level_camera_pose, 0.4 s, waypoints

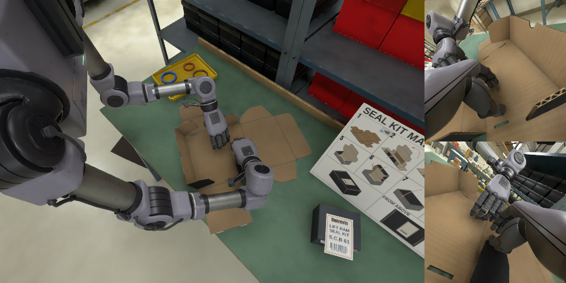R 41 806 437, -9 92 37, -24 -38 89, 13, tips 17 39 121, 22 67 125, 5 67 125, -13 68 122, -33 69 110. L -47 824 515, 0 100 0, -33 1 94, 51, tips 15 -15 124, 24 -81 126, 5 -81 125, -14 -80 122, -35 -80 109. Base. Camera 841, -5 85 52, 100 6 0
R510701359491592537476462589013t500500500i500500500m500500500r500500500l500500500 L488706379500600500467501594051t500500500i500500500m500500500r500500500l500500500 B500500500

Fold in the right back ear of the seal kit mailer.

R511702358491593536476463590039t497473504i500501500m500501500 L487709379499600501466498594048t500498500i500501500m500501501l499500500
